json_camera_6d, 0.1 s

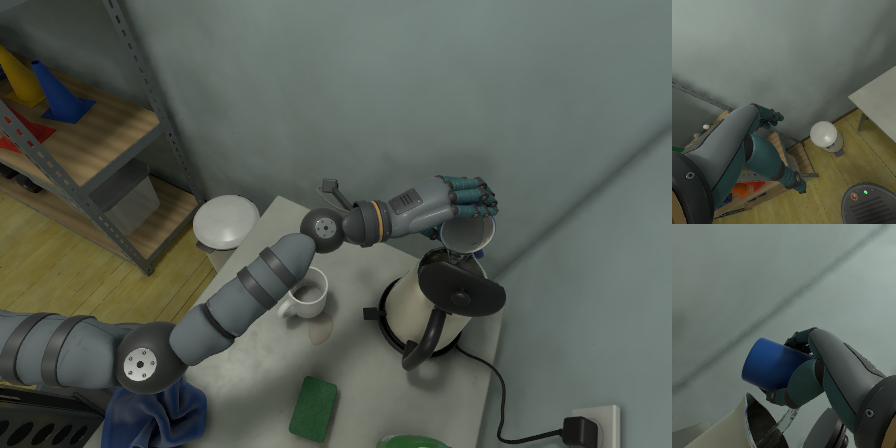R 192 -10 518, 78 32 54, 58 -69 -43, 70, tips 15 6 124, 21 91 125, 4 92 125, -12 92 121, -27 92 108. L -469 -229 355, -7 54 84, -44 73 -52, 96, tips 15 12 123, 21 -106 124, 4 -106 125, -13 -107 122, -28 -104 102. Camera 707, 7 -54 -84
{"right": {"position": [0.192, -0.010, 0.518], "rotation": [-0.234, -0.647, 0.726, 0.584, -0.690, -0.428], "gripper": 0.070, "thumb": [0.015, 0.006, 0.124], "index": [0.021, 0.091, 0.125], "middle": [0.004, 0.092, 0.125], "ring": [-0.012, 0.092, 0.121], "little": [-0.027, 0.092, 0.108]}, "left": {"position": [-0.469, -0.229, 0.355], "rotation": [0.893, 0.408, -0.188, -0.443, 0.733, -0.516], "gripper": 0.096, "thumb": [0.015, 0.012, 0.123], "index": [0.021, -0.106, 0.124], "middle": [0.004, -0.106, 0.125], "ring": [-0.013, -0.107, 0.122], "little": [-0.028, -0.104, 0.102]}}

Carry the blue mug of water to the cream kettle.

{"right": {"position": [0.195, -0.010, 0.517], "rotation": [-0.172, -0.733, 0.658, 0.588, -0.612, -0.528], "gripper": 0.055, "thumb": [0.017, 0.054, 0.112], "index": [0.020, 0.065, 0.123], "middle": [0.004, 0.076, 0.123], "ring": [-0.011, 0.084, 0.122], "little": [-0.027, 0.093, 0.108]}, "left": {"position": [-0.469, -0.229, 0.355], "rotation": [0.893, 0.408, -0.189, -0.444, 0.734, -0.515], "gripper": 0.096, "thumb": [0.015, 0.012, 0.123], "index": [0.021, -0.106, 0.124], "middle": [0.004, -0.106, 0.125], "ring": [-0.013, -0.107, 0.122], "little": [-0.028, -0.104, 0.102]}}
